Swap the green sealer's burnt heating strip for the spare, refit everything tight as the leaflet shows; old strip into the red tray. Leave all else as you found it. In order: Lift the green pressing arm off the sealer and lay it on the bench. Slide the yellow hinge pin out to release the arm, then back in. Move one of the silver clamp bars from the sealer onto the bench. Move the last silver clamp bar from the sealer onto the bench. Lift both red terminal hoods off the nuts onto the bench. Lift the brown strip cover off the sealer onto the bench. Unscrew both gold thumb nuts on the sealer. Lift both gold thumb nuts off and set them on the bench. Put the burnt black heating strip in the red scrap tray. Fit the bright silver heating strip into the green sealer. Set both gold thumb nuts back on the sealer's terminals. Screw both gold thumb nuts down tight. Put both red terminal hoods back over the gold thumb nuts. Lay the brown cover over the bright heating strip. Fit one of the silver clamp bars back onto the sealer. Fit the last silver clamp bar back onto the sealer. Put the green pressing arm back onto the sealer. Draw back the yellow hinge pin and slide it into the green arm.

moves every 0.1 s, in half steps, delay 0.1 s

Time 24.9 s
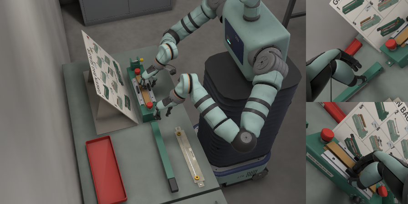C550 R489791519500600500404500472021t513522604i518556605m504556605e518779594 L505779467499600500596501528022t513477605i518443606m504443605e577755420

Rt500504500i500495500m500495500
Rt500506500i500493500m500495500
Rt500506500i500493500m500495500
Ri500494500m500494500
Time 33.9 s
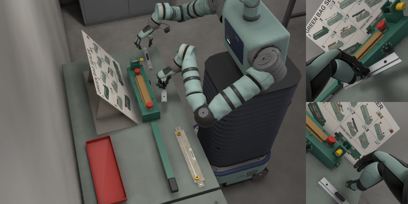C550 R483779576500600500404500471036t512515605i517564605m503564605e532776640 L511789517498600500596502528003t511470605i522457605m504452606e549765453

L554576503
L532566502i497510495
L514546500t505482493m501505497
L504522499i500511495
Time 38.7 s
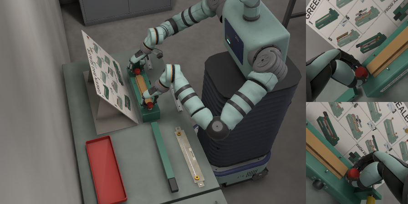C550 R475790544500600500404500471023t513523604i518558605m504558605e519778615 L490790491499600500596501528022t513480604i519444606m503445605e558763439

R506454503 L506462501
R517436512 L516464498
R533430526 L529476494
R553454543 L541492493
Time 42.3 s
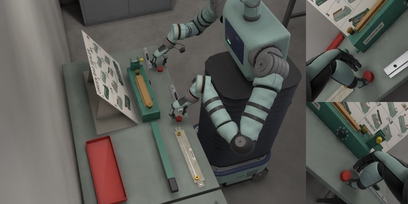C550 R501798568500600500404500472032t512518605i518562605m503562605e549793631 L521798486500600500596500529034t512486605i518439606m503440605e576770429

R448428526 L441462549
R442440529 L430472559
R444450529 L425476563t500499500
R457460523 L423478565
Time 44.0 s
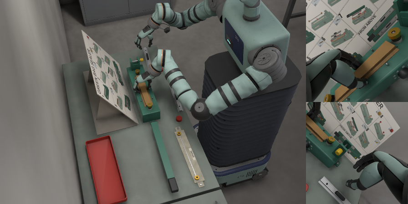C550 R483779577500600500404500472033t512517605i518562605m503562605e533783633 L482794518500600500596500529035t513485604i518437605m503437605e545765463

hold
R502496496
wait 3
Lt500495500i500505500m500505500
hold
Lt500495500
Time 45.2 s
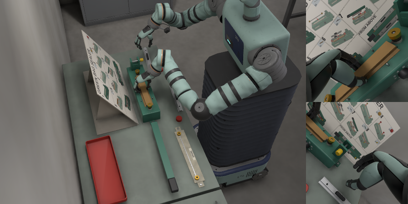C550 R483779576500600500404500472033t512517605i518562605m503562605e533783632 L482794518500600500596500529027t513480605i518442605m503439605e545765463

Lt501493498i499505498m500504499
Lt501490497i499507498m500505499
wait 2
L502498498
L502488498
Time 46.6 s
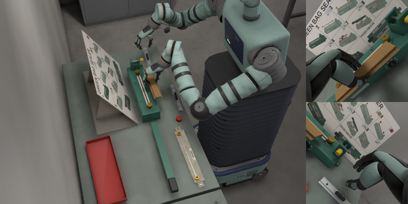C550 R483779576500600500404500472033t512517605i518562605m503562605e533783632 L497787522500600500596500529026t512480604i517442605m503439605e545766462

L558570516
L537578509
L520576505
L510560501
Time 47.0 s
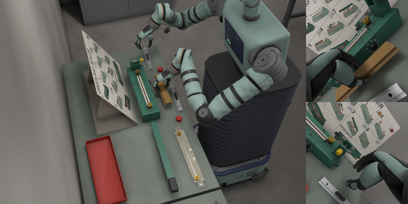C550 R483779576500600500404500472033t512517605i518562605m503562605e533783632 L505801525500600499596500529026t512480604i517442605m503439605e550773462

L504540499
L502518498
hold
hold
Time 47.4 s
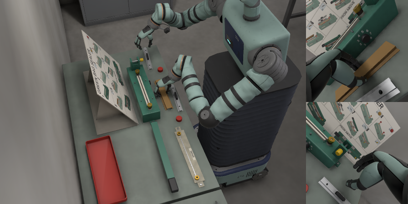C550 R483779576500600500404500472033t512517605i518562605m503562605e533783632 L506809525500600499596500529026t512480604i517442605m503440605e553776462

Rt500503500i500499500 Lt501491498i500506499m501503499
Rt501507499i500496500m500498500 Lt501495499i500502499m501502499
Rt500503500i500498500 Lt500501500i500498500m501500500
Rt500504500i500498500 L502494498t500503500i500497500m500499500
Rt500499500i500499500m500498500 L502474498i500497500
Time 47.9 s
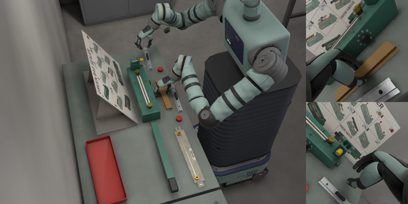C550 R483780576500600500404500472026t513521605i518559605m503560605e533783632 L506809525500600499596500529028t512481604i517441605m504439605e553776462

L502450498500502500500e486484500
L501432496500510500500e481472491
L499426492500520500500
L494442481500540500500
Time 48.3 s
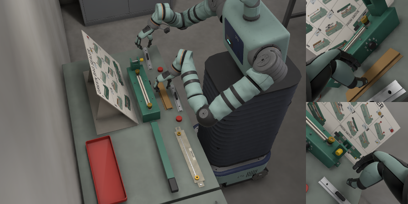C550 R483779576500600500404500472026t513520605i518559605m503559605e533783632 L505796524500600500598500521031t512482604i518439605m503439605e550771460

L489466472500560500500
L488478466502574500500
L487482464502580500500
L487482462500582500500e530480439
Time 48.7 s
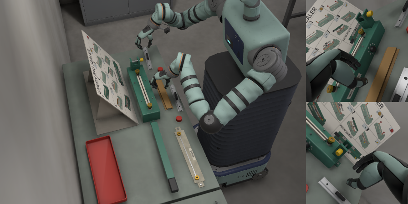C550 R483779576500600500404500472026t513520605i518559605m503559605e533783632 L502791517500600499595500469031t512483604i518439605m503439605e554764444

L487484464500582500500e524482455
L485484464502580500500e516480468
R500496498500502500500 L485484464502580500500e504480482
R498492482500510500500 L487484464500582500500e492482497
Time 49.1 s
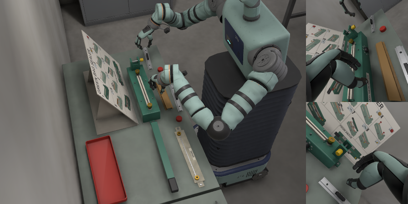C550 R483779576500600500404500473026t513520605i518559605m503559605e533783632 L499787509500600500559500420031t512483604i518439605m503439605e558760436

R493486463500520500500 L487484464500582500500e481480510
R486478440500530500500e426440478 L487482464500582500500e469476520
R481474425500538500500e402398481 L487484464500582500500
R482474421500544500500e397374469 L486484466500582500500
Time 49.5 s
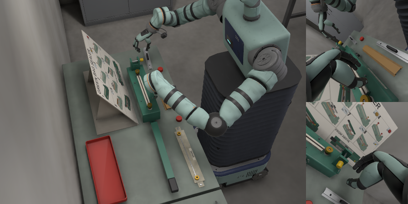C550 R480776564500600501400501494026t513520605i518559605m503559605e518769628 L495784501500600500501500400031t512483604i518439605m503439605e552755440

R482476421498544500500e410368448 L486484466500580500500
R482492423498544500500e432388431 L488482466500580500500
R483514429498540502500e453422423 L490486468500578500500
R490544452498526502500e477466447 L493506475498566502500
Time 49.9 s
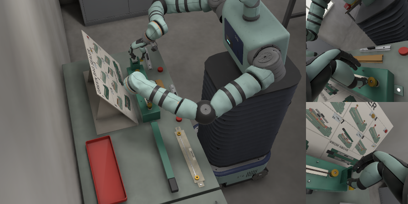C550 R476775549500600501403500523026t513520605i518559605m503559605e504749618 L492782494501600501450501414031t512483604i518439605m503439605e545748446

R499570478498512500500e497510473 L494526481498550502500
R503564492498504500500 L497536490498528500500
R504544499 L502536496498510500500
R504522501 L504522499
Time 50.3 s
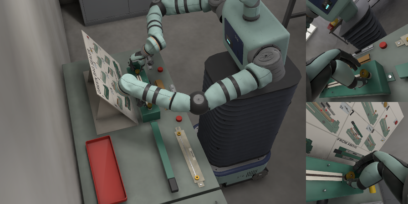C550 R474789544500600500405500532026t513520605i518559605m504559605e502748611 L490789491501600501425501434031t512483604i518439605m503439605e540746456

hold
L504498501
hold
hold
hold
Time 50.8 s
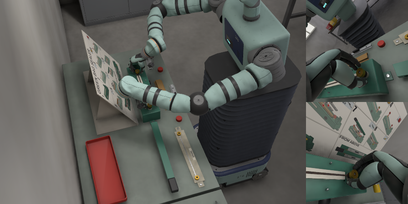C550 R475790544500600500405500532026t513520605i518559605m504559605e503749611 L490790491501600500425501434031t512483604i518439605m503439605e540747456

hold
R502496502
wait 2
R504496501t500503500i500497500m500497500 L504496501500500502500t500497500i500502500m500503500
R504496501500498500500t500505500i500495500m500495500 Lt500495500i500504500m500505500
Ri500495500m500495500 Lt500495500i500504500m500505500
R502496500500498502500t500505500i500495500m500495500 L504498501500498500500t500495500i500504500m500505500
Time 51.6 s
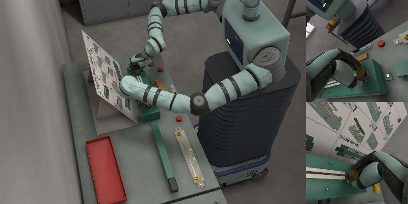C550 R475790544500600500405500531022t513522605i518556605m504556605e503749612 L490790491500600500425500433027t512481604i518440605m503441605e540747456

Rt500502500i500498500m500495500 Lt500496500i500504500m500505500
R504496501500498500500t500499500i500500499m500495500 L502496500500498500500t500496500i500504500m500505500
Rt500502499i500497499m500499499 Lt500501500i500504500m500505500
R502496500500490500500t501510497i500492498m500498498 L504496501500490502500i500502500m500505500
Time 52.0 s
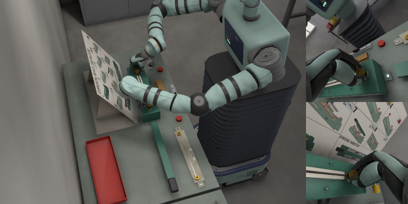C550 R475790544500600500405500530017t513524605i518554606m504552606e503749612 L490790491500600500426500433018t513476605i518445605m504447605e540747455

R504498499500452500500t501517495i499488497m500496497 L504496501500450502500t500495499m500501499
R504496499500410500500t502520493i499486495m500494497 L504498499500408500500t501486496i500506498m500501498
R504496501500390500500m500494498 L504498499500390500500t502481494i500510496m500504497
R504496501500386500500t502518494 L504496501502386500500t504481493i500510496m500506497
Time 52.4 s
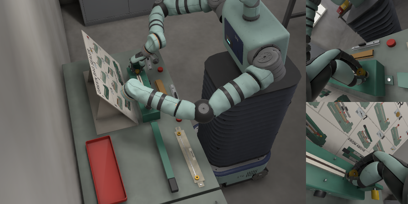C550 R475790544501600501401501484013t513526604i518553605m503551604e508753625 L490790491500600499465499406015t511475604i518447605m503449605e549754443

R504496501498386500500 L504496501502386502500t505482494
R504496501498386500500 L504496501502386502500e559528451
R504496501498386500500 L504496501502386502500i499510497
R504496501498386500500 L504496501502386502500
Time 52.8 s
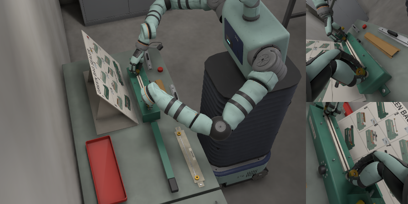C550 R475790544500600501440501420013t512526604i518553605m503551605e511751633 L490790491500600498539498408013t511474604i518448605m503449604e560758433

R504496501498386500500 L504496502502386502500e515510494
R504496501500386500500 L504496502502386502500
R504496501500386500500 L504496502502386502500
R504496501500386500500 L502496502502386502500
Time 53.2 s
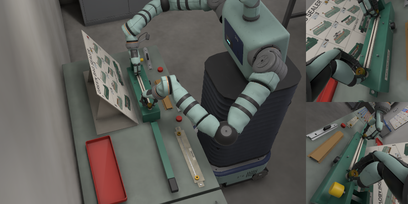C550 R475790544500600501521501402013t512526604i518553605m503551605e508750627 L490790491501600499595499470013t512474604i518447605m503449604e563760431

R504496501500386500500 L502496502500386502500
R504496501500392500500 L502496502500392502500
R504496501502422502500 L500494502498422502500
R504494501502454502500 L500494502498454502500
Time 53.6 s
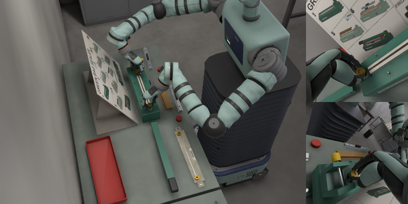C550 R475790544501600499587499451013t512526604i518552605m503550605e501747607 L490790491500600501586500551013t512474604i518447605m503449604e554762443

R504496502502468500500 L502496502498468502500
R504496501502470502500 L502496502498470500500
R504496501502472502500t502519493m500496498 L500494502500470500500e474466513
R504496502502472500500 L501494504500472500500t505482494i499511496m501505498e467430504
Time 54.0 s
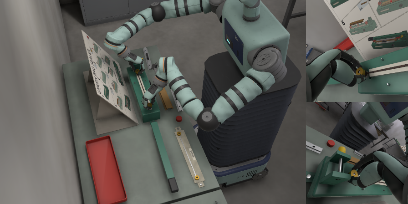C550 R475790544500600499598500482013t513525604i518552605m503550605e500744598 L490790491499600500565501576013t511474604i518448605m503449604e547757448

R504496502502472500500 L503496510500474498500e453368504
R504496502502474502500 L503496504500474498500e452320516
R504496502502484502500 L502494498500482500500t506485495i499513495m501508497e471374518
Rm501498499 L500494498500492500500
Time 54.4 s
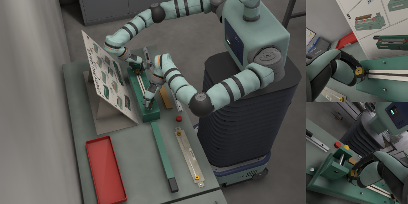C550 R475790544500600499600500500013t514525604i518552605m503550604e500743595 L491790491500600500551500586013t511472604i518446605m503447605e540733449

hold
hold
Rt501514496i499490497m500498500 Lt503488497i499509498m500504499
R504494502500510500500t500504499i500497499m500499500 L500496502500510500500t501496499i500502500m500501500
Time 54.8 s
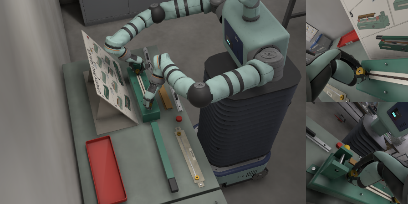C550 R475790544500600500600500503013t513525604i518552605m504550604e499743594 L491790491500600500548500588013t513474604i518447605m504449604e539727450

R504492502500550500500t500499500i500501500m499500500 L500496502500550500500t499500500i500499500m500499500
R504488501500592500500t500499500i500501500m500501500 L502496502500592500500t500501500i500499500m500498500
R504486501500610500500t501499500i500502500m500502500 L502496500500610500500t500501500i500498500m500498500e561542421
R504488501500614500500t501499500i500503500m500503500 L502496500500614502500t500502500i500498500m500498500
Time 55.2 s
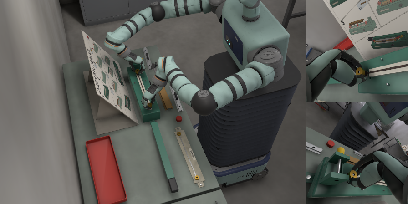C550 R475789544500600500594500467017t512522605i518553605m503551605e500745603 L490790491500600500576500565017t513475604i518445605m504447605e544733442

R504492501500616502500t501497500i500505500m500506500 L504496501500616502500t500503499i500497499m500497499
R502498500500616502500i500504500e533522587 L504498499500614500500t499503499i500499499
R500498500498612500500t500498500m500504500 L502498498500610500500
R500498500498606500500 L500498498502606500500t500501500i500501500
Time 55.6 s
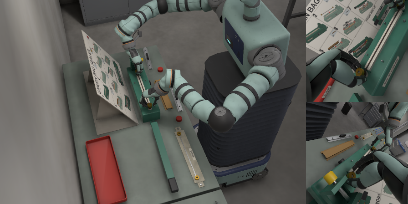C550 R475788544500600502525502403025t513520605i518558605m503557605e508749627 L491790491501600498597499474023t512478604i518443604m504443604e559736426

R502500500498604502500 L500496498502604500500m500499500
R504502501498604502500 L500496498502604500500t500501501i500499501m500499501
R504504501498606500500 L500496500502606500500m500499501
R500506500498610500500e493516479 L500496500500610500500
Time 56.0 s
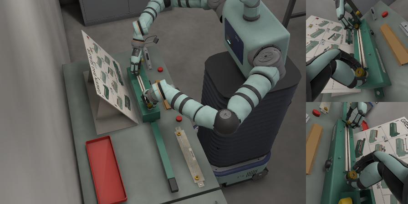C550 R475789544500600501457501410026t513520605i518559605m503558605e510747634 L491790491500600498557499418024t512479604i518443605m504443605e559736426

R498504500498614502500 L500496500500614498500m500499500
R500500500500614502500 L502496500500616498500
R502496500502614500500 L502496500500616500500
R502494500502614500500 L504496501498614500500
